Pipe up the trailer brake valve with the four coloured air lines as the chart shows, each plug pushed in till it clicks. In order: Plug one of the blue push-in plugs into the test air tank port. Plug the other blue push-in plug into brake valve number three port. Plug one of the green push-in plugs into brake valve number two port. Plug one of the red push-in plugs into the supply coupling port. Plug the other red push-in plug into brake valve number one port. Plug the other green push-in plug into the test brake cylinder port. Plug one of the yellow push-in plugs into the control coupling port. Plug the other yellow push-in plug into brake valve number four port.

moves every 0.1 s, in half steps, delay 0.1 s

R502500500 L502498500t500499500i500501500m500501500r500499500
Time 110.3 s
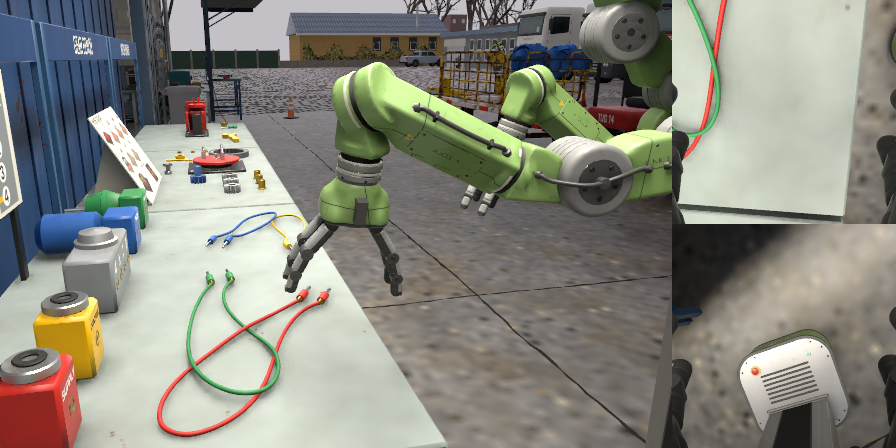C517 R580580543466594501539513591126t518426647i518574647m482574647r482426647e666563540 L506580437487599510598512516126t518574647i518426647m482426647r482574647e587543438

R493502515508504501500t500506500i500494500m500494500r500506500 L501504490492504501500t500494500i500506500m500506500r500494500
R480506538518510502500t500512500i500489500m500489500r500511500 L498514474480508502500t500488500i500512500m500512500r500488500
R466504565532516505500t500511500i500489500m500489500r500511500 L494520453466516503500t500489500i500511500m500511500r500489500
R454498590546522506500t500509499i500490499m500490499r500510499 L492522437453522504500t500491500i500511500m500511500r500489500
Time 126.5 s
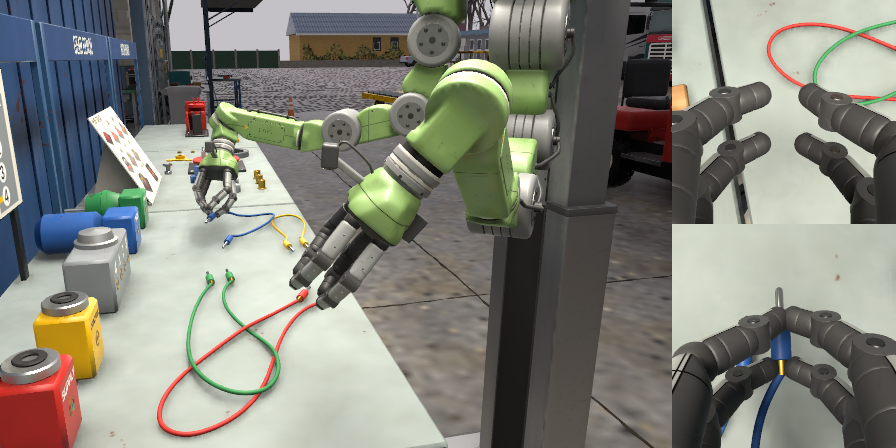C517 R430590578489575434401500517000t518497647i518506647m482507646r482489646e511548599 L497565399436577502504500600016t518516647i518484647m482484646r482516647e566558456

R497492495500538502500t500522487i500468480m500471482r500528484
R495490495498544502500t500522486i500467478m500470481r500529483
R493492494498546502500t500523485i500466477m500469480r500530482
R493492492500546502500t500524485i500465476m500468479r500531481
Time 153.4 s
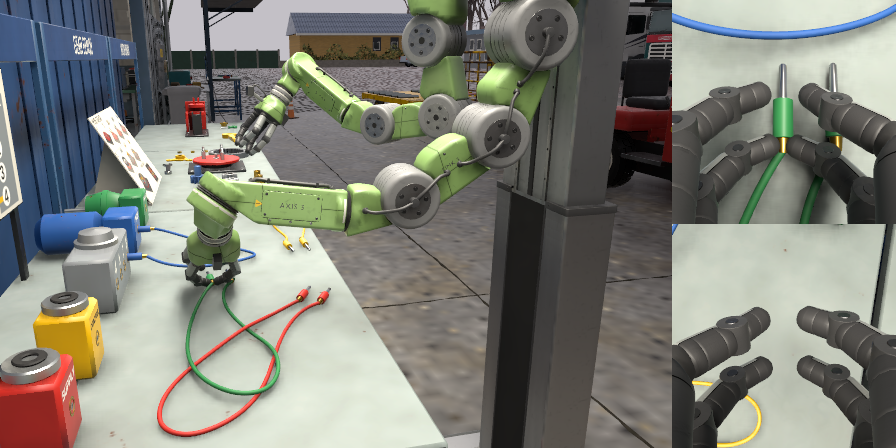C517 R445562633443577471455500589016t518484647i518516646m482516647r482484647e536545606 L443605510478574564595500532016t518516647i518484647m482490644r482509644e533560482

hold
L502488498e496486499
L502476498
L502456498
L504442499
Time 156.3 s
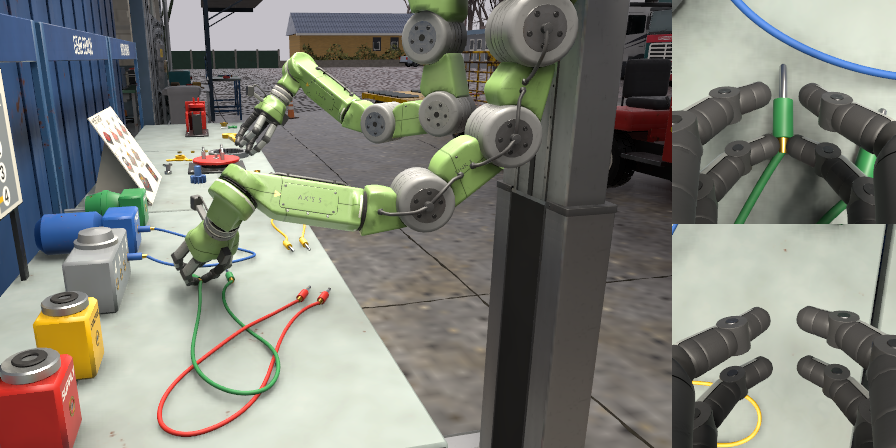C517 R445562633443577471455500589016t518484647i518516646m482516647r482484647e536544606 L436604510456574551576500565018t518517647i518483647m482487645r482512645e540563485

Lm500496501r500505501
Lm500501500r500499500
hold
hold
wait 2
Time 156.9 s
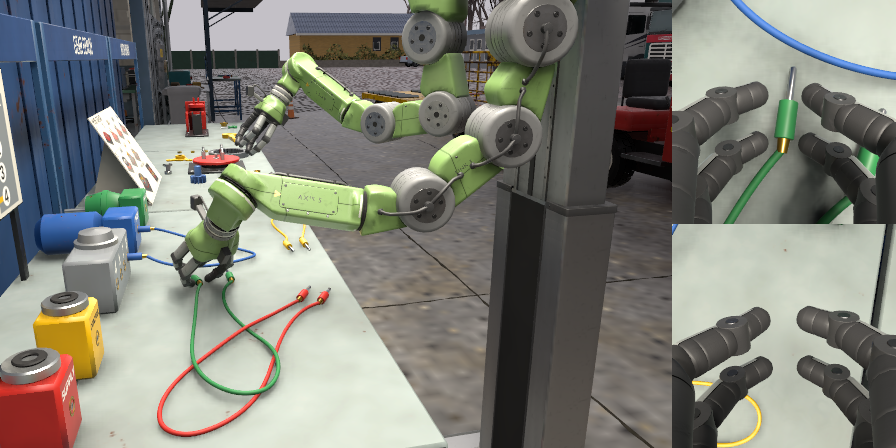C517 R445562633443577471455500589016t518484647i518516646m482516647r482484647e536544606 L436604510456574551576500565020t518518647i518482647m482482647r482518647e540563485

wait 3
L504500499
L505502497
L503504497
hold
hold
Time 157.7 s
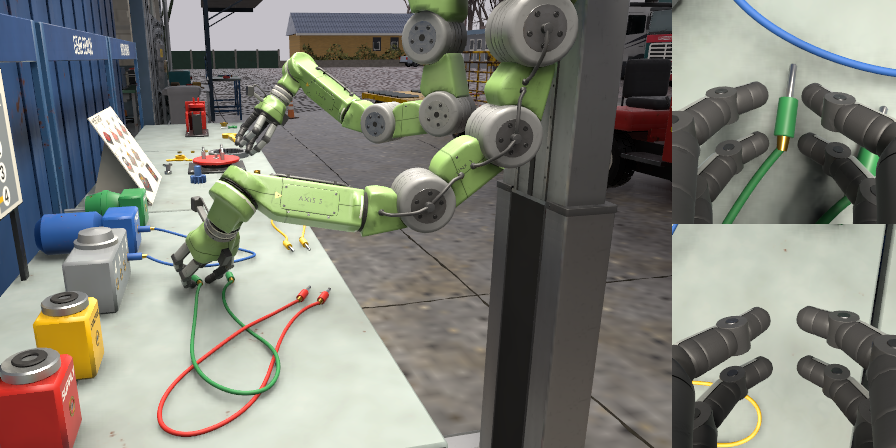C517 R445562633443577471455500589016t518484647i518516646m482516647r482484647e536544606 L436605510456574551576500565020t518518647i518482647m482482647r482518647e541563485

Lm500509500r500492500
Lm500522491r500478491
Lm500519491r500480491
Lm500514492
hold
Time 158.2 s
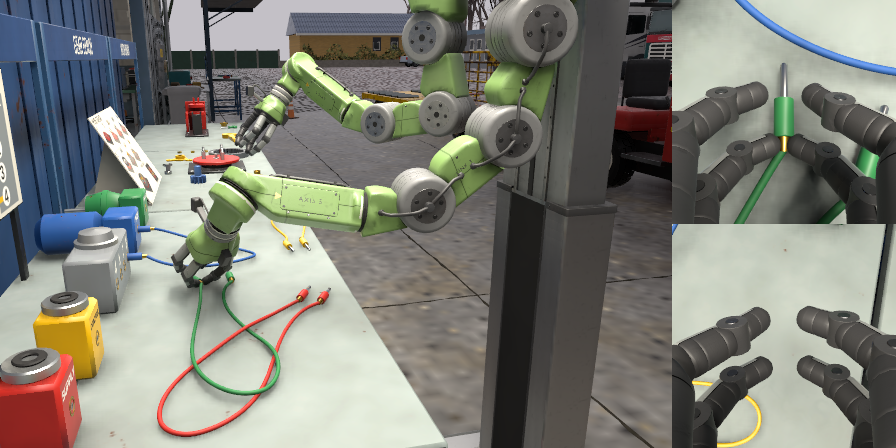C517 R444562633443577471455500589016t518484647i518516646m482516647r482484647e536544606 L436605510456574551576500565020t518518647i518482647m482490644r482510645e541563485

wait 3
Lm500513494
hold
hold
L504488499
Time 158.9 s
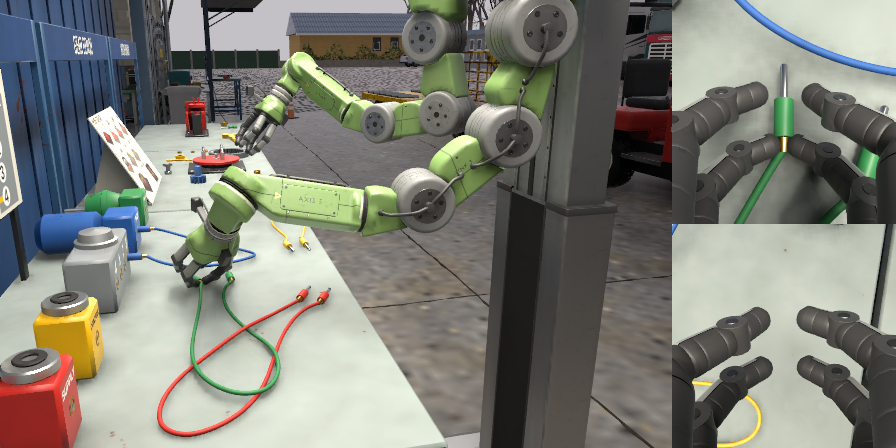C517 R445562633443577471455500589016t518484647i518516646m482516647r482484647e536544606 L436605510456574551576500565020t518518647i518482647m482490644r482510645e541563485

L508474500
L510454500
L512440501
L510442500
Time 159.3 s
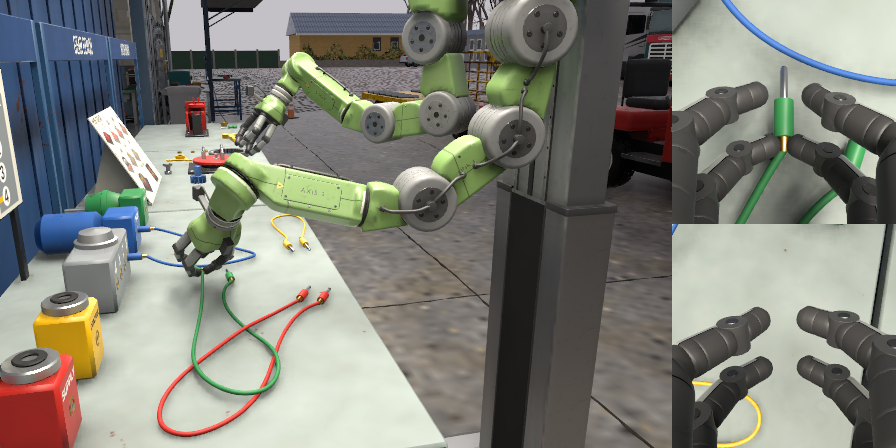C517 R445562633443577471455500589016t518484647i518516646m482516647r482484647e536544606 L438596510456574551576500565020t518518647i518482647m482491644r482510645e542562486

L510456500502500500500
L506474499
hold
hold
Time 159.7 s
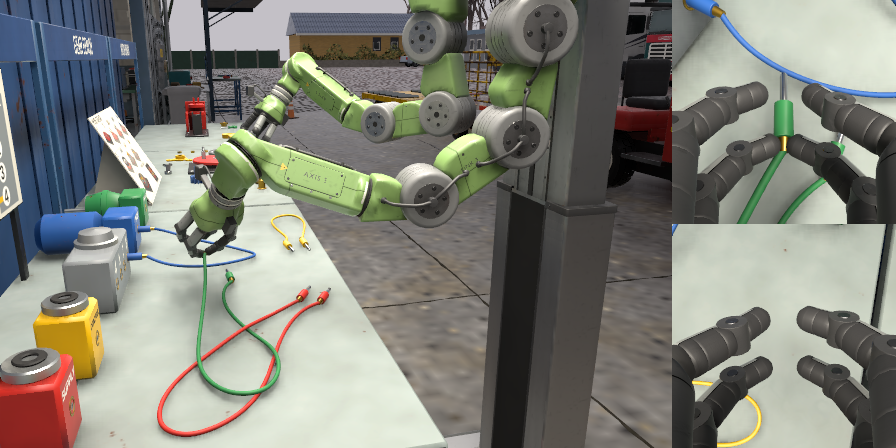C517 R445562633443577471455500589016t518484647i518516646m482516647r482484647e536544606 L439590510456574551576500565020t518518647i518482647m482491644r482510645e542561485

hold
hold
L500498500500492500500
L498500500500484500500
L494502499500478500500
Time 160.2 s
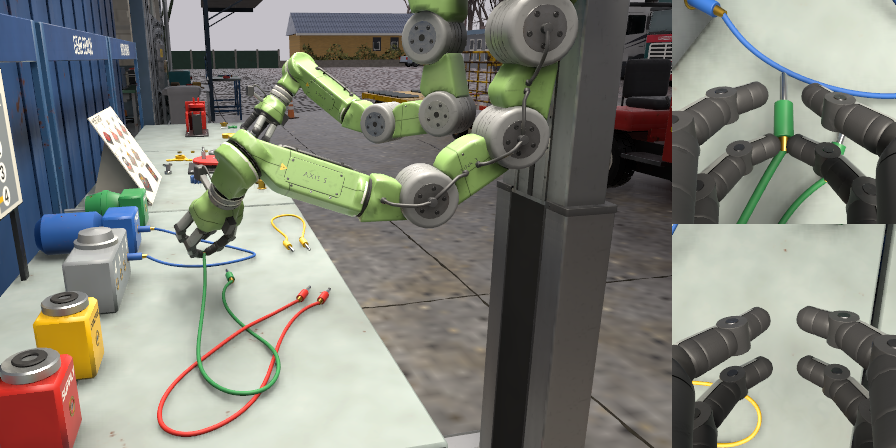C517 R444562633443577471455500589016t518484647i518516646m482516647r482484647e536544606 L438590510454574549573500568020t518518647i518482647m482491644r482510645e543562486

L492506498500474500500
L495526497500474500500
L494546499500478502500
L498550498500486502500
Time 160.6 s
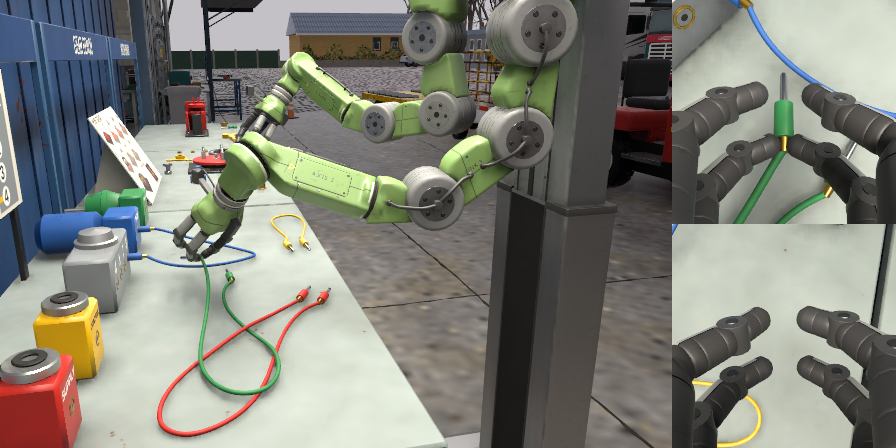C517 R445562633443577471455500589016t518484647i518516646m482516647r482484647e536544606 L436595510446574540559499580020t518518647i518482647m482491644r482510645e546564488

L502542498500494500500
L502532498
L502522498
L502512498
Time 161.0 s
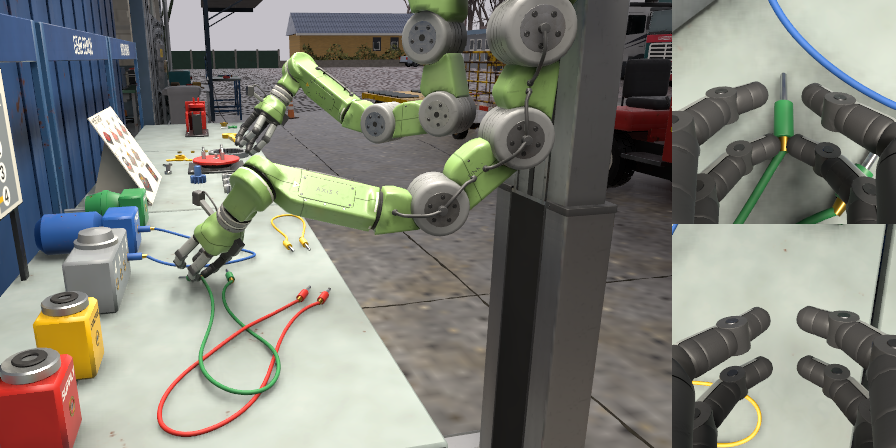C517 R444562633443577471455500589016t518484647i518516646m482516647r482484647e536544606 L436603510444574538556500583020t518518647i518482647m482491644r482510644e548566488

hold
hold
Lm500491503r500509503
Lm500489503r500511503
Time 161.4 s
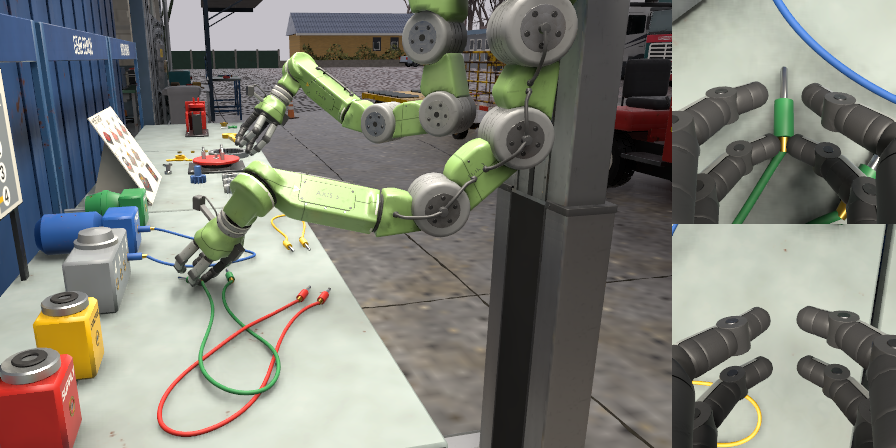C517 R445562633443577471455500589016t518484647i518516646m482516647r482484647e536544606 L436604510444574538556500583020t518518647i518482647m482490644r482510644e548566488

Lm500488503r500512503
Lm500495501r500504501
Lm500500499
Lm500502499r500498499
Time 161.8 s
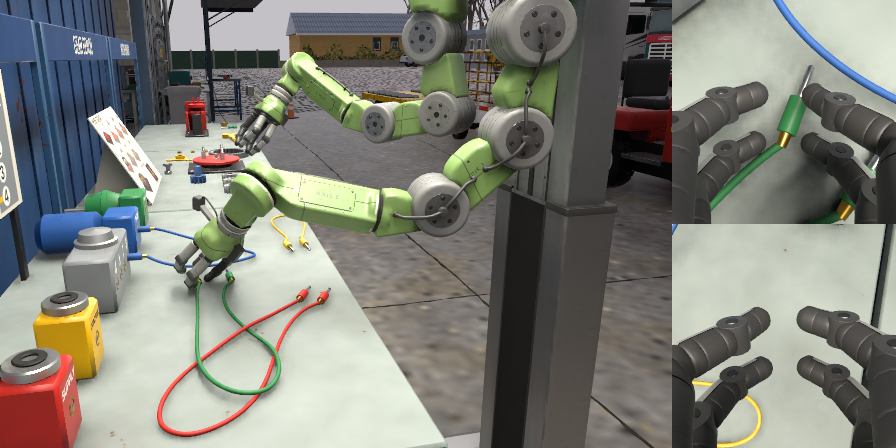C517 R445562633443577471455500589016t518484647i518516646m482516647r482484647e536544606 L436605510444574538556500583020t518518647i518482647m482481647r482518647e548566488

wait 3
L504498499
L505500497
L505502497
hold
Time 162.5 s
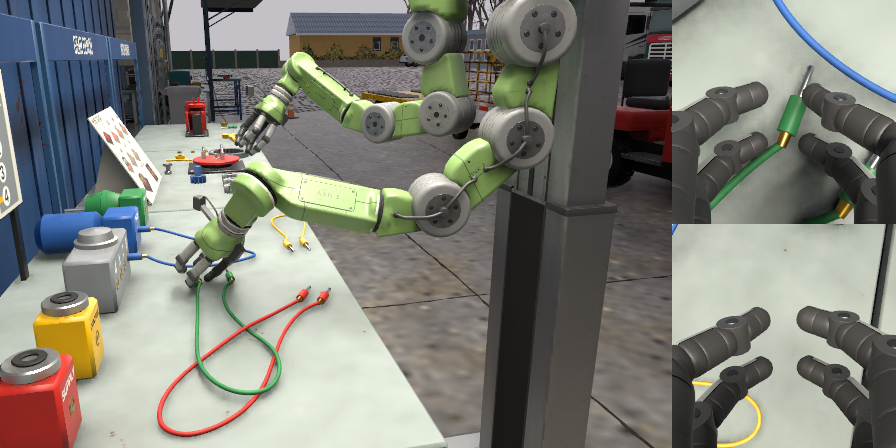C517 R445562633443577471455500589016t518484647i518516646m482516647r482484647e536544606 L436605510444574538556500583020t518518647i518482647m482481647r482518646e548566488

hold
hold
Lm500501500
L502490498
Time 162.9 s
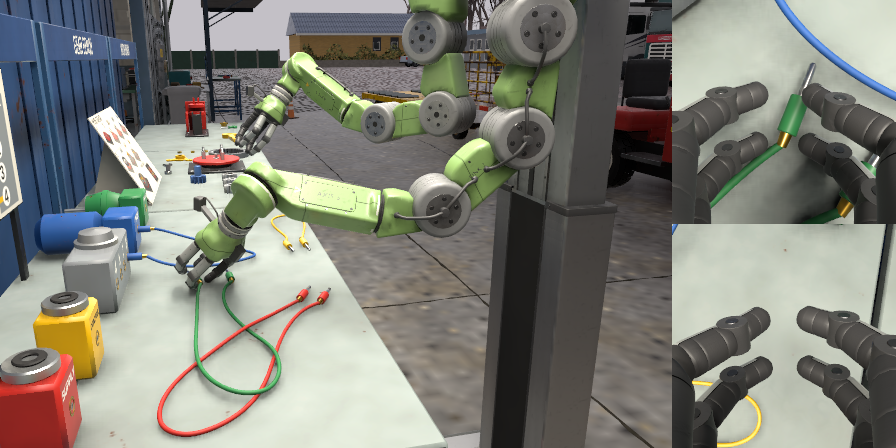C517 R445562633443577471455500589016t518484647i518516646m482516647r482484647e536544606 L436605509444574538556500583020t518518647i518482647m482482646r482518646e548566488

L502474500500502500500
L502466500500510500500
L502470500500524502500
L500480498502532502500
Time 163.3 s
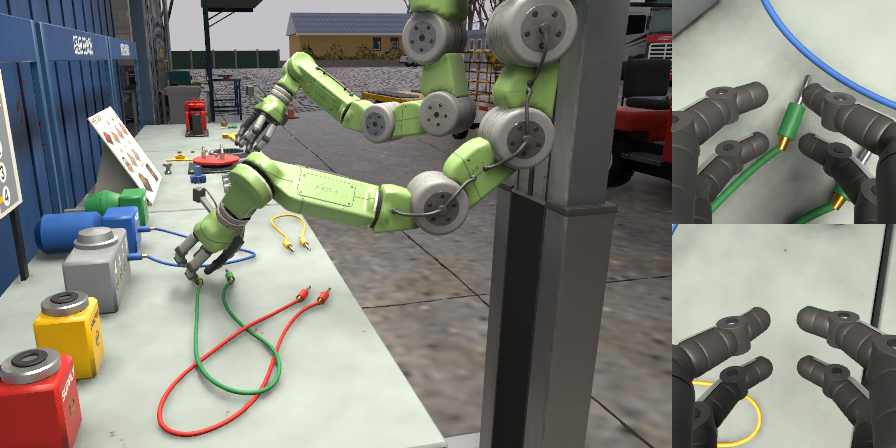C517 R445562633443577471455500589016t518484647i518516646m482516647r482484647e536544606 L436599510447574542563500578020t518518647i518482647m482482646r482518646e546564488

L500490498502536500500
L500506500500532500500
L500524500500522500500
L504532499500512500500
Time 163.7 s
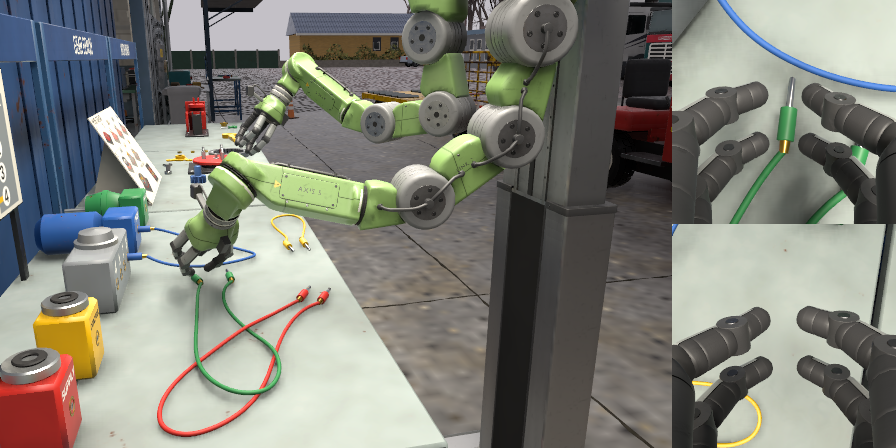C517 R444562633443577471455500589016t518484647i518516646m482516647r482484647e536544606 L436601511458573554579500562020t518518647i518482647m482482646r482518646e539562485

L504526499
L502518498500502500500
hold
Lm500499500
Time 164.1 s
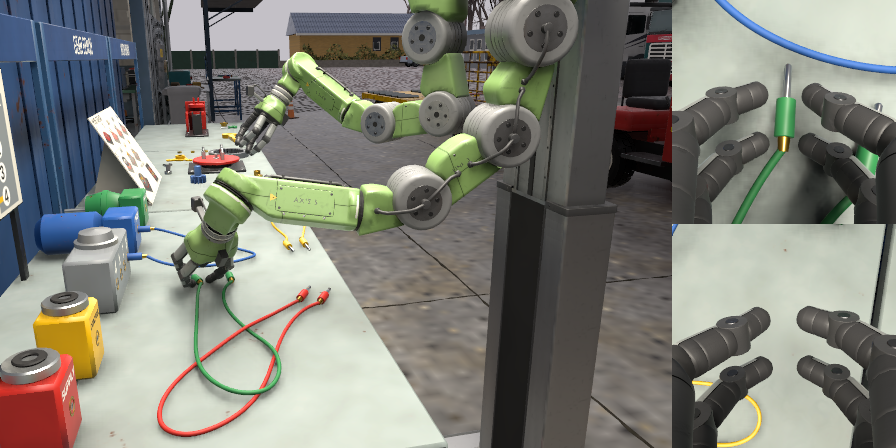C517 R445562633443577471455500589016t518484647i518516646m482516647r482484647e536544606 L436605511459573555580500560020t518518647i518482647m482482646r482518646e539562485

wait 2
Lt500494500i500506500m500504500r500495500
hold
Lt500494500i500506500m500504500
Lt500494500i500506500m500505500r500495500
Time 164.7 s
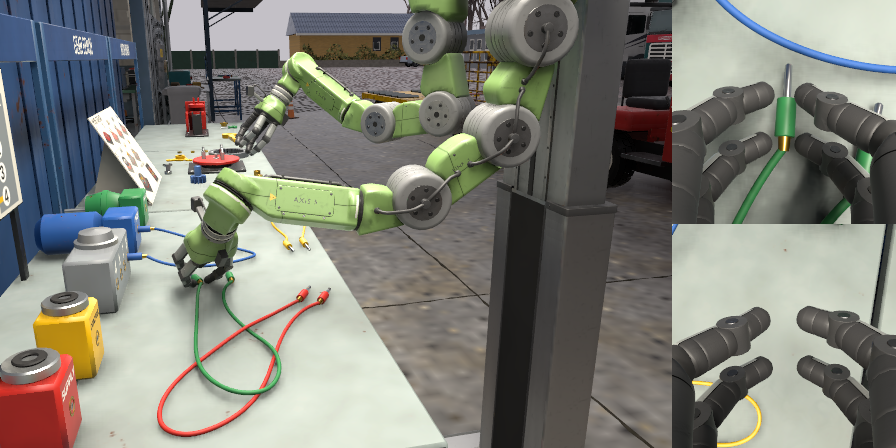C517 R445562633443577471455500589016t518484647i518516646m482516647r482484647e536544606 L436605510459573555580500560009t518512647i518487647m482486646r482515646e539562485

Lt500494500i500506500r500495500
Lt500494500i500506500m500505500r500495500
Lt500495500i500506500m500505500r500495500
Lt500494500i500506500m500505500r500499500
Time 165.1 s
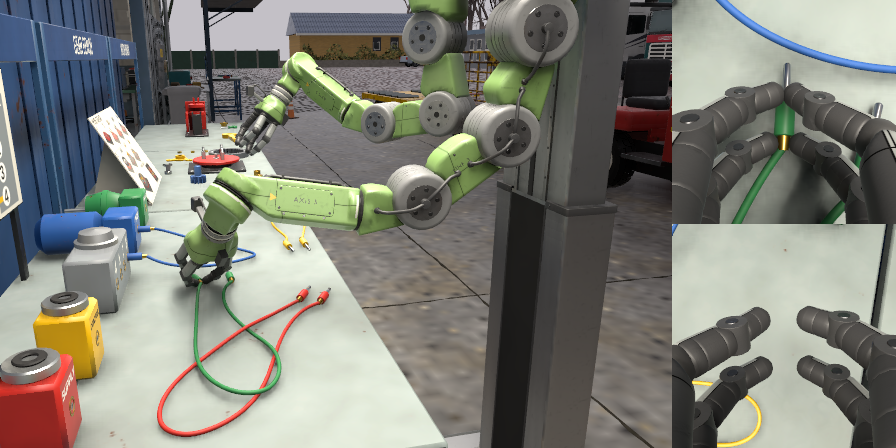C517 R445562633443577471455500589016t518484647i518516646m482516647r482484647e536544606 L436605510459573555580500560000t518506647i518493648m482489647r482511647e539562485

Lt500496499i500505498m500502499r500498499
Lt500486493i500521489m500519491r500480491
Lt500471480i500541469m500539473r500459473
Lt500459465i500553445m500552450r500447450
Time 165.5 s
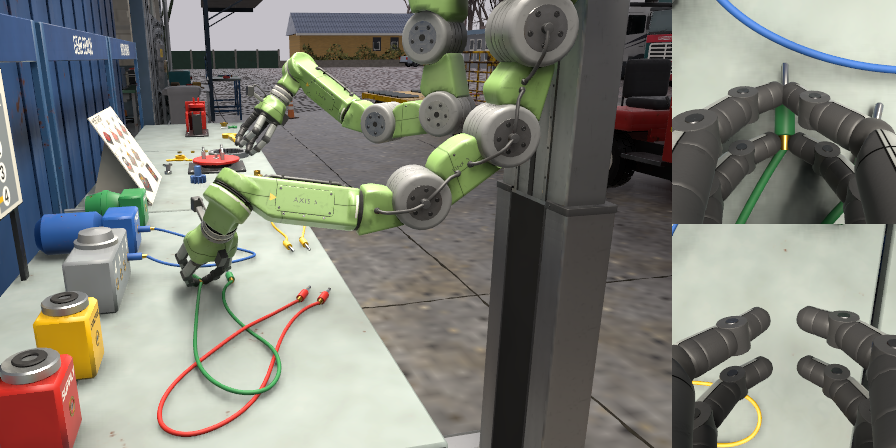C517 R445562633443577471455500589016t518484647i518516646m482516647r482484647e536544606 L436605510459573555580500560000t518503647i518494648m482491646r482510646e539562485

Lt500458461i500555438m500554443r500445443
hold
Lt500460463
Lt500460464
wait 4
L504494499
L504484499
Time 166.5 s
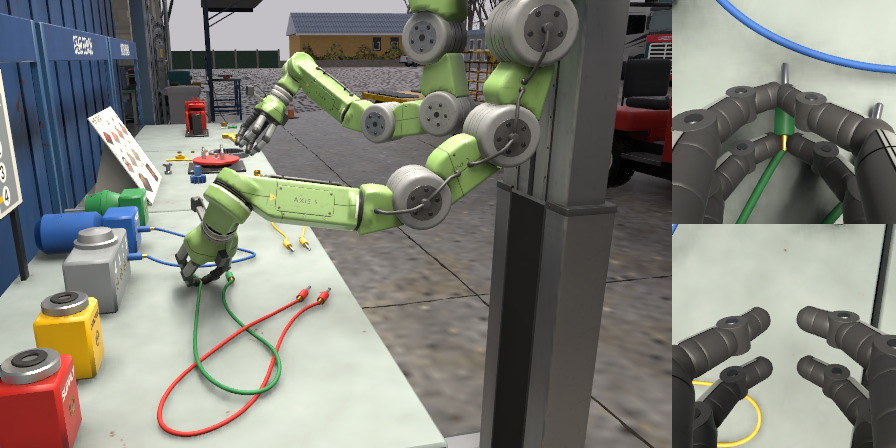C517 R445562633443577471455500589016t518484647i518516646m482516647r482484647e536544606 L437605510460573554580500560000t518501645i518493647m482491646r482509646e539562485

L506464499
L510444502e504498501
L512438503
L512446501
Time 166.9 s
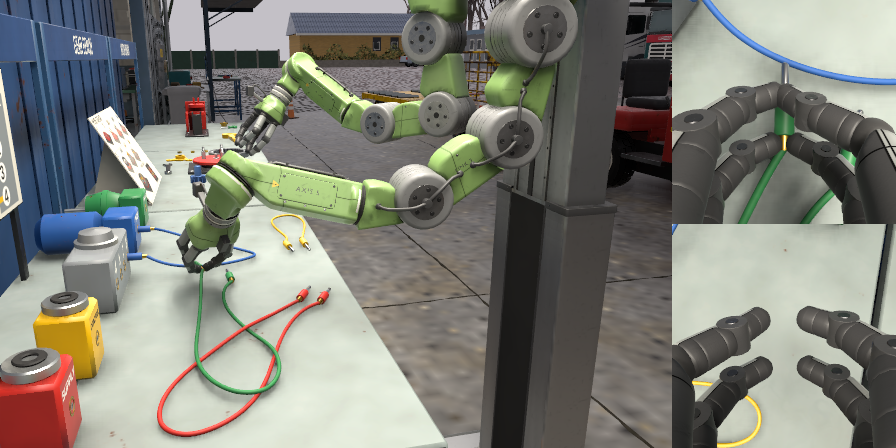C517 R445562633443577471455500589016t518484647i518516646m482516647r482484647e536544606 L438595511459573554580500560000t518501645i518493647m482491646r482509646e540561485

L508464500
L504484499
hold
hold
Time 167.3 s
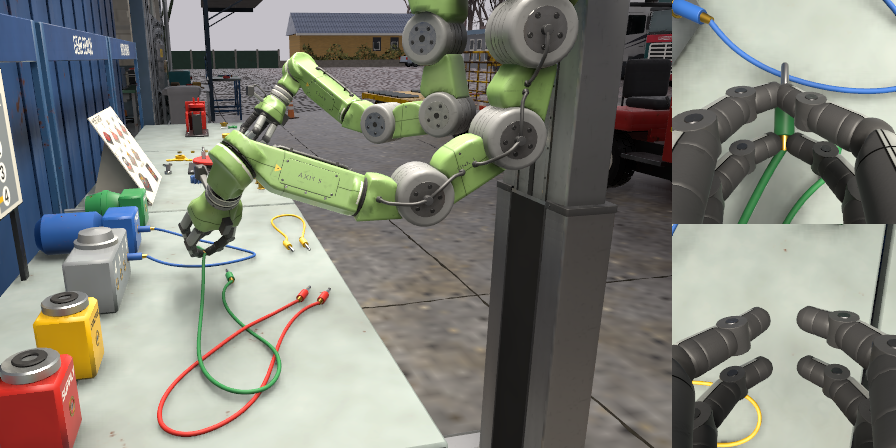C517 R445562633443577471455500589016t518484647i518516646m482516647r482484647e536544606 L439590511459573554580500560000t518501645i518493647m482491646r482509646e540560485

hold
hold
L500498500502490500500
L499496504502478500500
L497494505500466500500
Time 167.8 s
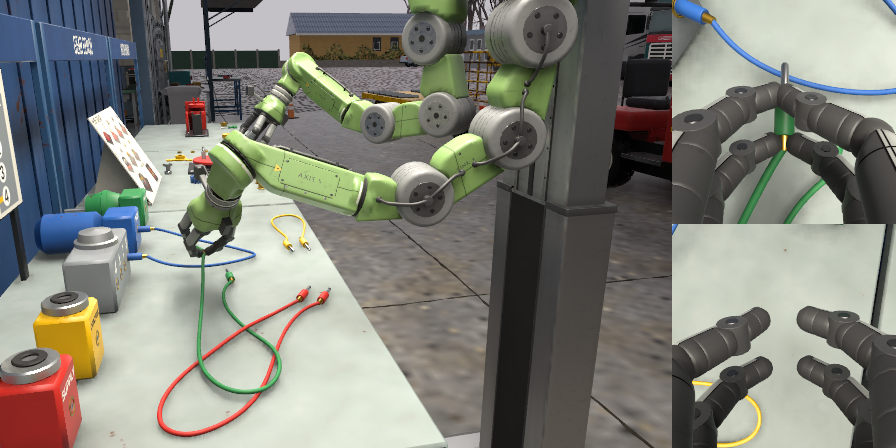C517 R444562633443577471455500589016t518484647i518516646m482516647r482484647e536544606 L438590511457573553577499564000t518501645i518493647m482491646r482509646e542561486

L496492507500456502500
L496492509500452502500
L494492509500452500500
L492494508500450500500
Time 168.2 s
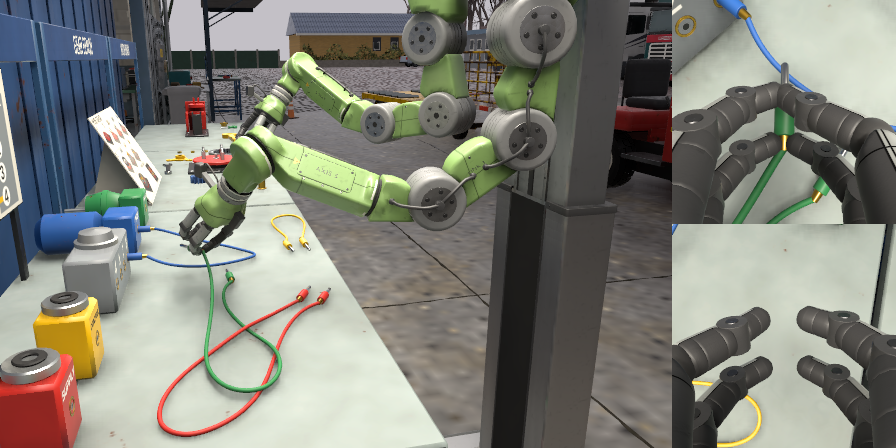C517 R445562633443577471455500589016t518484647i518516646m482516647r482484647e536544606 L437589513442573536552500585000t518501645i518493647m482491646r482509646e548564490

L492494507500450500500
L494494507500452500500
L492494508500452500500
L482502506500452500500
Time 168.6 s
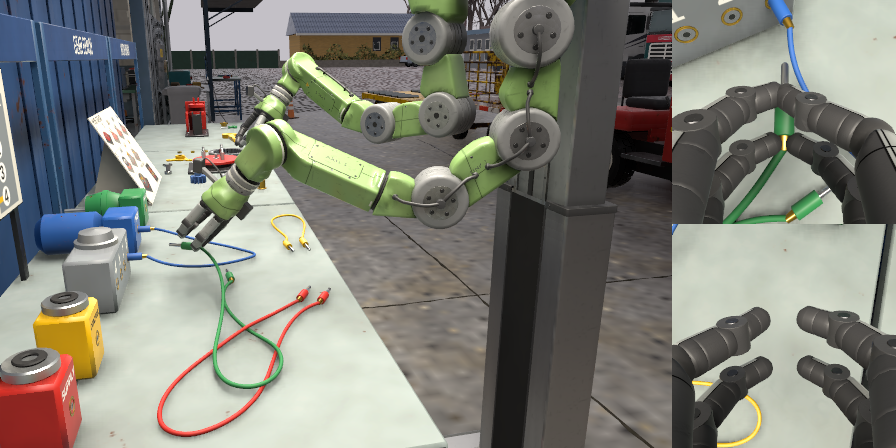C517 R444562633443577471455500589016t518484647i518516646m482516647r482484647e536544606 L434588514433573512518500598000t518501645i518493647m482491646r482509646e549564495

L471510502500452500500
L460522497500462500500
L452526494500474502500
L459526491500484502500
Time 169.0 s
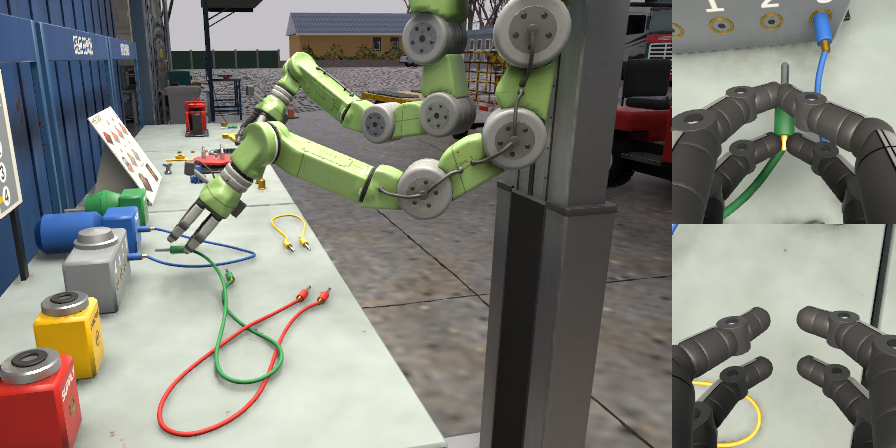C517 R445562633443577471455500589016t518484647i518516646m482516647r482484647e536544606 L426591514433573491487500599000t518501645i518493647m482491646r482509646e541560500

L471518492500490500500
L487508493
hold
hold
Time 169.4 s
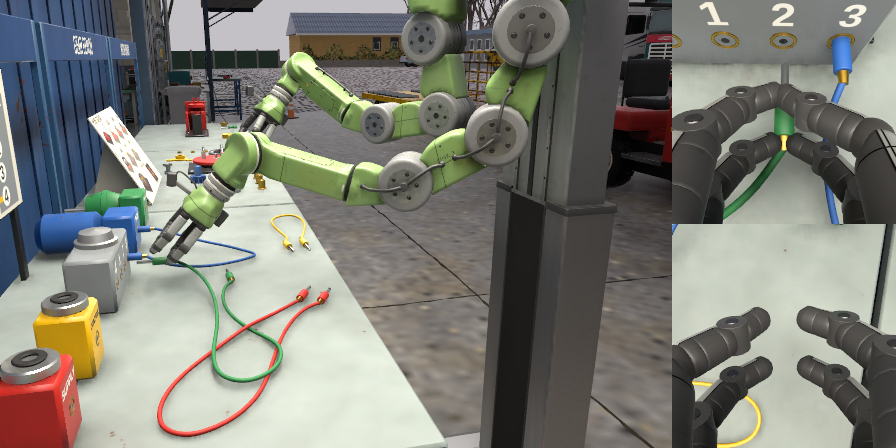C517 R444562633443577471455500589016t518484647i518516646m482516647r482484647e536544606 L421595512434573487480500598000t518501645i518493647m482491646r482509646e537559501

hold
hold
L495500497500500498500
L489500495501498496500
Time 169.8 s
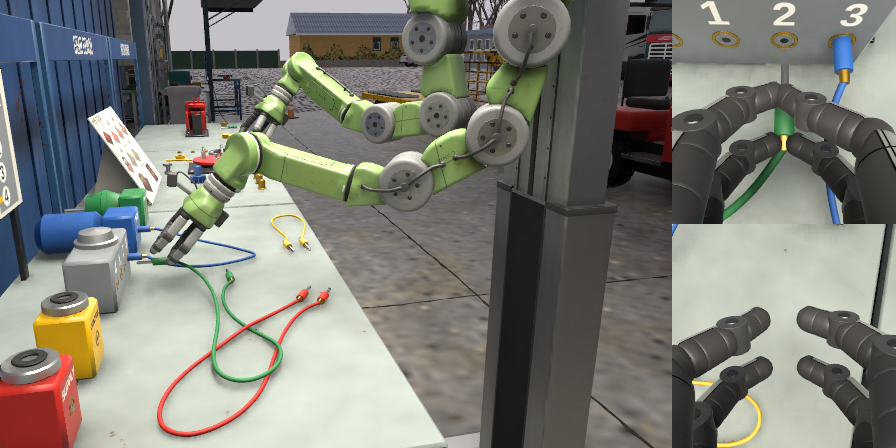C517 R445562633443577471455500589016t518484647i518516646m482516647r482484647e536544606 L421595512433574487480500598000t518501645i518493647m482491646r482509646e536558501

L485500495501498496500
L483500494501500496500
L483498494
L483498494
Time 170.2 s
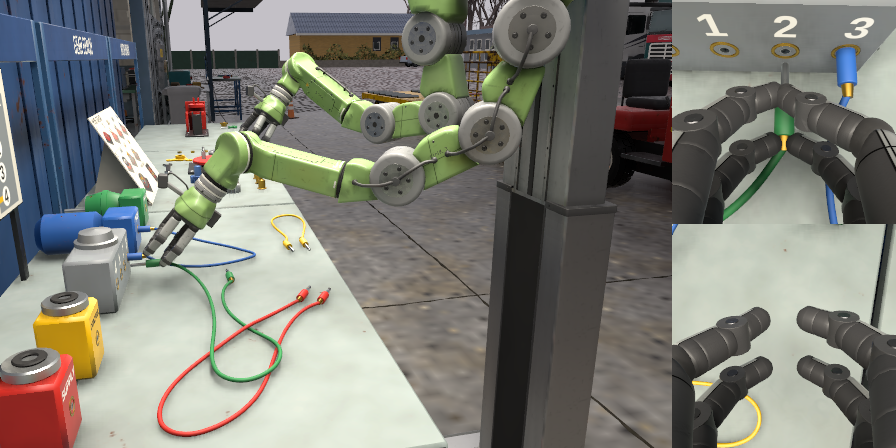C517 R444562633443577471455500589016t518484647i518516646m482516647r482484647e536544606 L416596511436576487480500598000t518501645i518493647m482491646r482509646e531555502

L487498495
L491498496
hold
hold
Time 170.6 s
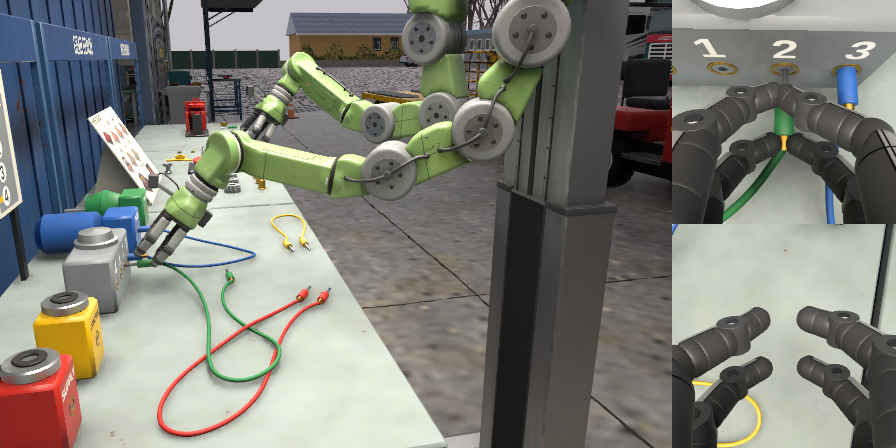C517 R445562633443577471455500589016t518484647i518516646m482516647r482484647e536544606 L413596511436576487480500598000t518501645i518493647m482491646r482509646e529553502

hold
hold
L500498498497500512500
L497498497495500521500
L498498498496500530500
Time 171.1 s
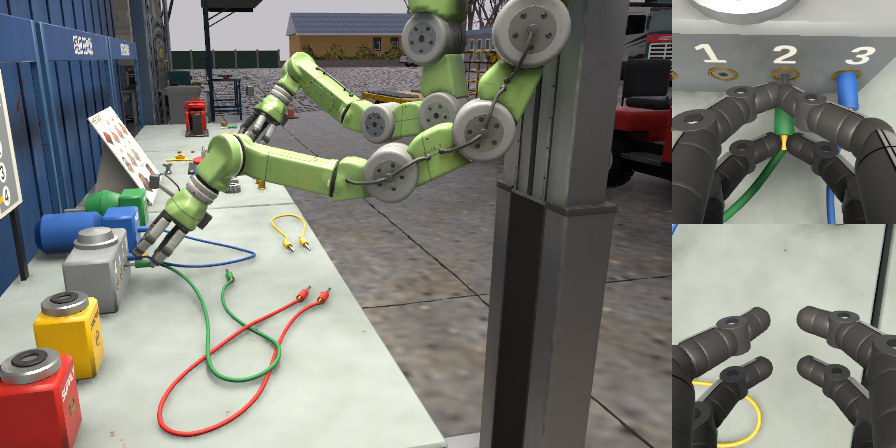C517 R444562633443577471455500589016t518484647i518516646m482516647r482484647e536544606 L413596511430570485480500598000t518501645i518493647m482491646r482509646e532556502

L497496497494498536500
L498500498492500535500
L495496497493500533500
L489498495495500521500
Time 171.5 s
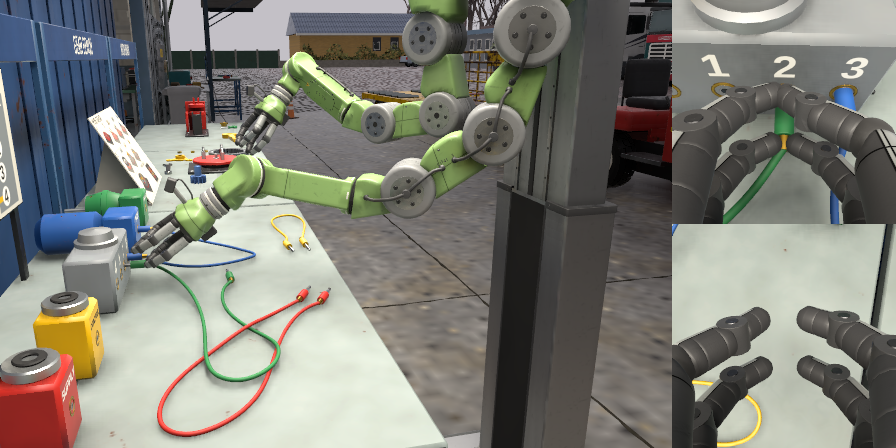C517 R445562633443577471455500589016t518484647i518516646m482516647r482484647e536544606 L412595510416551482480500598000t518501645i518493647m482491646r482509646e539563501

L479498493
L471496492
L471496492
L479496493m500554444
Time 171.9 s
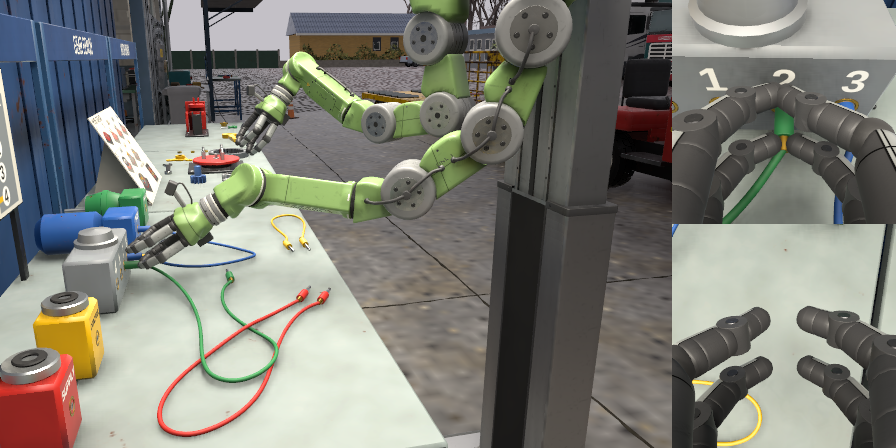C517 R445561633442577471455500589016t518484647i518516646m482516647r482484647e536544606 L409595510414548482480501598000t518501645i518493647m482491646r482509646e537562501

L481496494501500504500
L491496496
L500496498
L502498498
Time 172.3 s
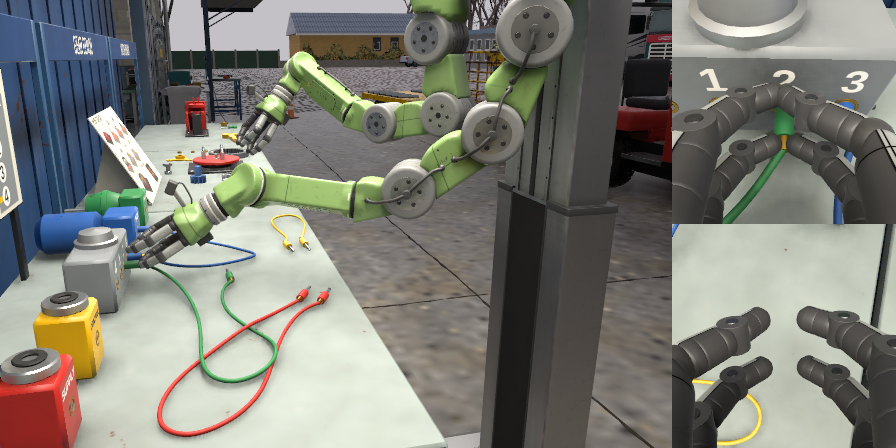C517 R445562633443577471455500589016t518484647i518516646m482516647r482484647e536544606 L409595510414548482480500598000t518501645i518493647m482491646r482509646e538563501

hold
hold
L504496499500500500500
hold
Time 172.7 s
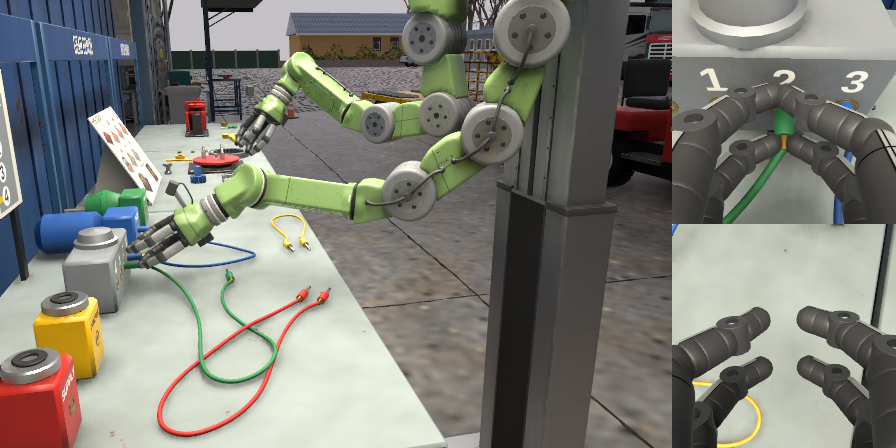C517 R444562633443577471455500589016t518484647i518516646m482516647r482484647e536544606 L409595510414548482480500598000t518501645i518493647m482491646r482509646e538563501

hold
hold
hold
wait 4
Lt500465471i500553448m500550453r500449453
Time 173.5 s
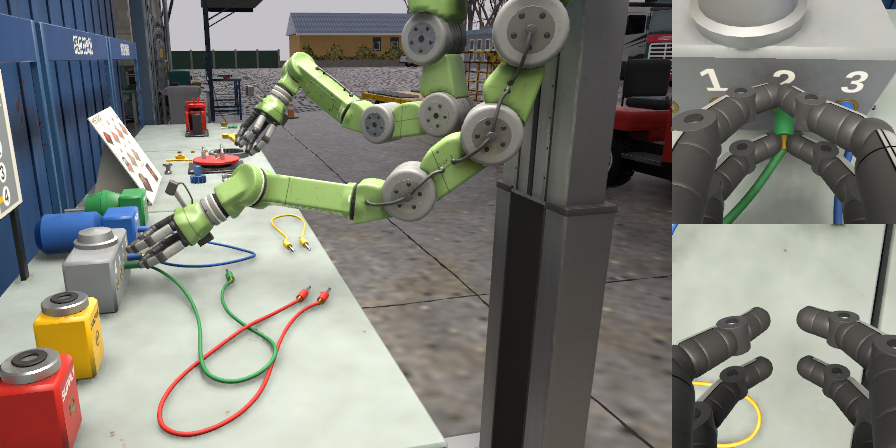C517 R444562633443577471455500589016t518484647i518516646m482516647r482484647e536544606 L409595510414548482480500598000t518501645i518493647m482492646r482509646e539563501

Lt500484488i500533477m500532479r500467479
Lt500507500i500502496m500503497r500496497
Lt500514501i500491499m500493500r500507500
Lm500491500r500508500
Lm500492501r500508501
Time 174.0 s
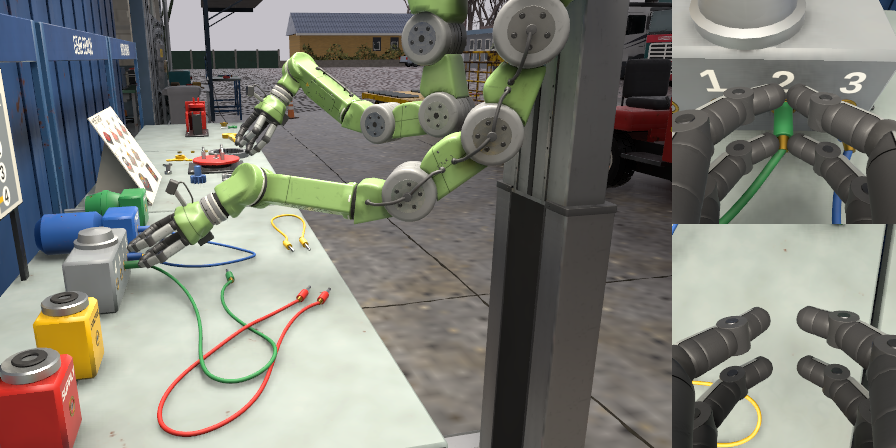C517 R445562633443577471455500589016t518484647i518516646m482516647r482484647e536544606 L410595510414547482480500598010t518514646i518488646m482486646r482514646e539563501

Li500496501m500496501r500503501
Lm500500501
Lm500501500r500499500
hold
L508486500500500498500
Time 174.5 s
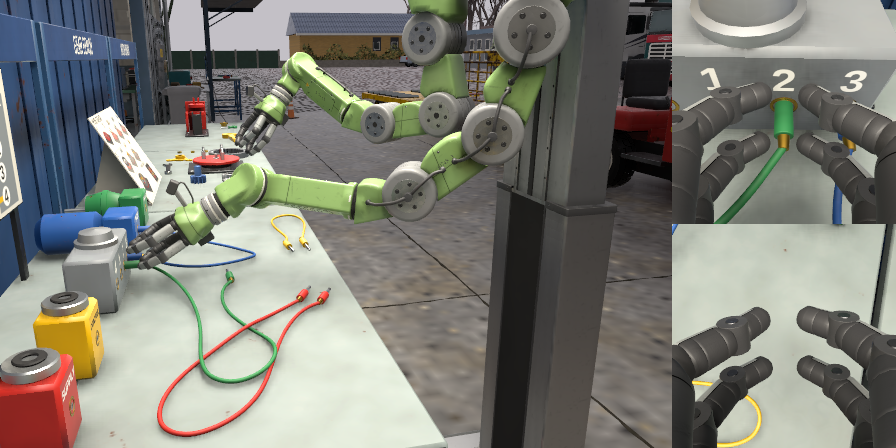C517 R444562633443577471455500589016t518484647i518516646m482516647r482484647e536544606 L410595510414548482480500598016t518516646i518484647m482483647r482517647e539563501

L518464502501500494500
L540444507503500486500
L565430512505498479500
L569434513505498479500
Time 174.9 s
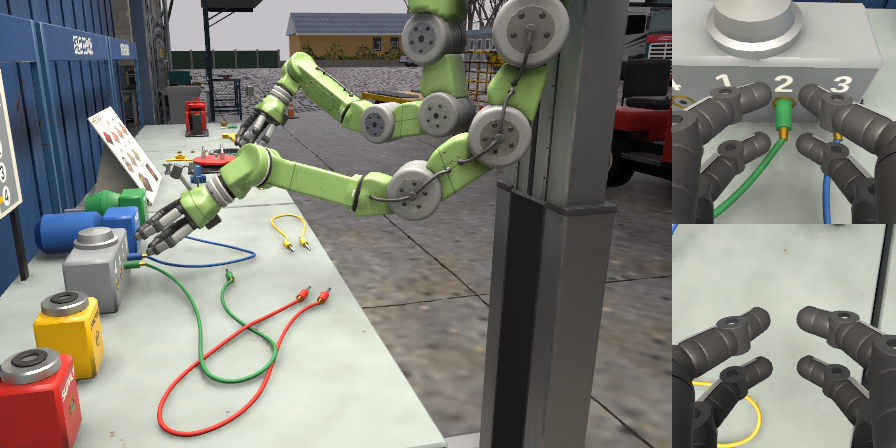C517 R444562633443577471455500589016t518484647i518516646m482516647r482484647e536544606 L418584512419556483479500598016t518516646i518484647m482484647r482517647e542562501

L557450510504500482500
L536474506503500488500
L514490501501500494500
hold
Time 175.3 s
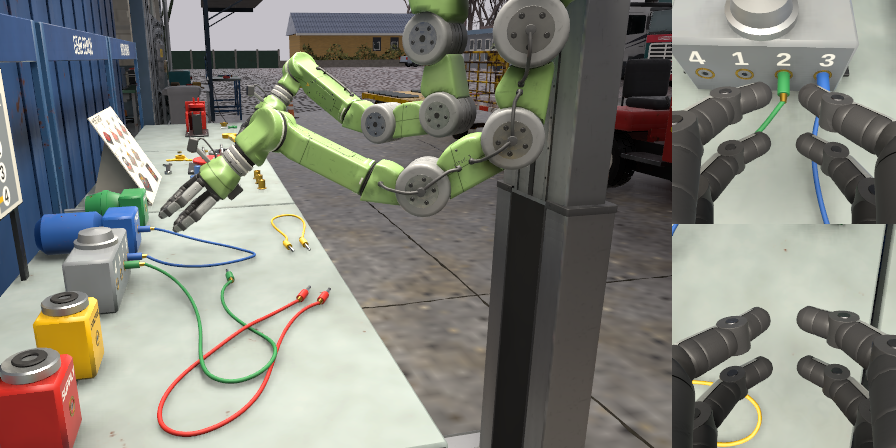C517 R445562633443577471455500589016t518484647i518516646m482516647r482484647e536544606 L426578513424563484480500598016t518516646i518484647m482484647r482517647e544561501

hold
hold
B500504500
B500513500
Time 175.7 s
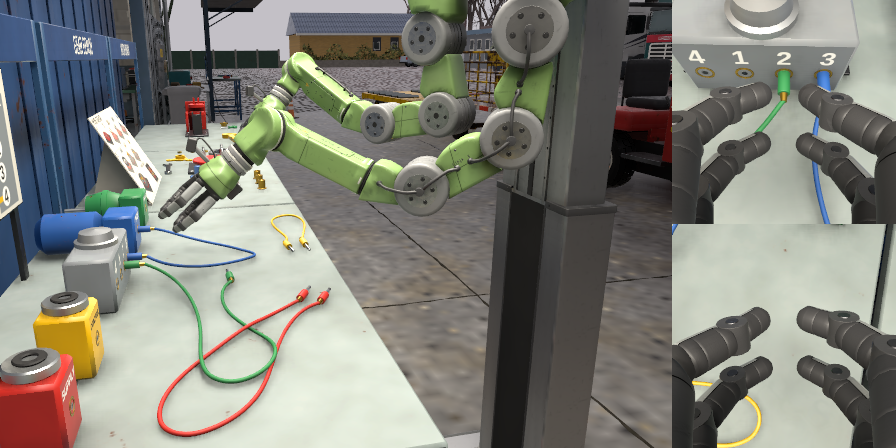C517 R445562633443577471455500589016t518484647i518516646m482516647r482484647e536544606 L426578513424563484480500598016t518516646i518484647m482484647r482517647e544561501

B500526500
B499539500
L505498487 B499550500
B499557500
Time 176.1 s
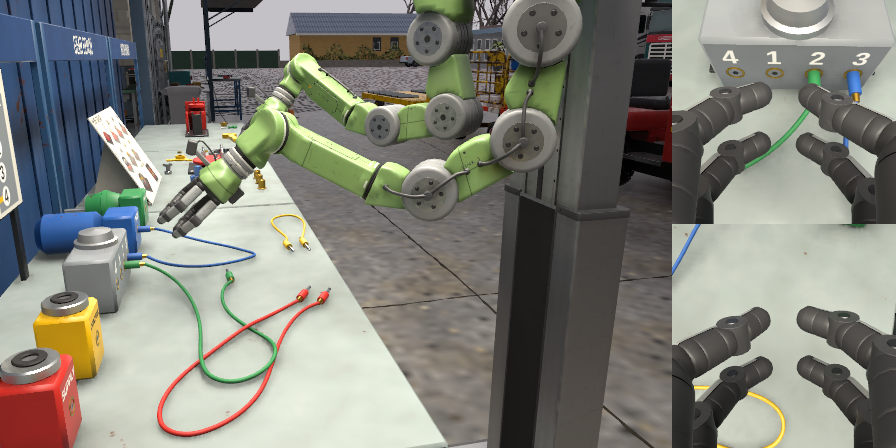C517 R448562617443577471455500589016t518484647i518516646m482516647r482484647e540544590 L430578498424563484479500598016t518516646i518484647m482484647r482517647e548561485

B499561500
B498562500
B498560499
B499555499
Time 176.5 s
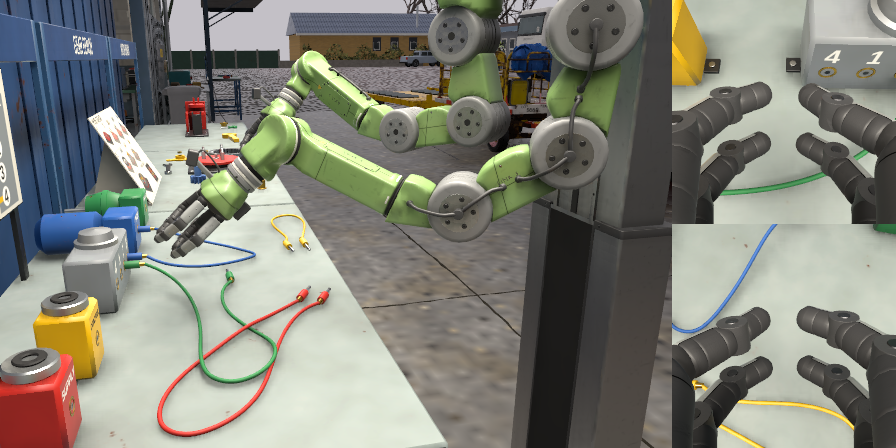C517 R455562590443577471455500589016t518484647i518516646m482516647r482484647e546544564 L436578471424563484480500598016t518516646i518484647m482484647r482517647e554561459

B499548500
B499538500
B499526500
B500513500
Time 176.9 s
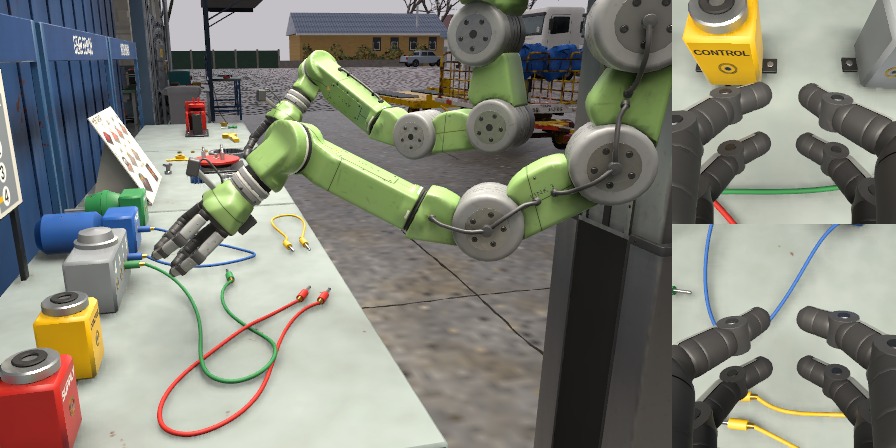C517 R459561573442577472455499589016t518484647i518516646m482516647r482484647e550544547 L441578453424563485480499598016t518516646i518484647m482484647r482517647e558561442

hold
hold
hold
hold
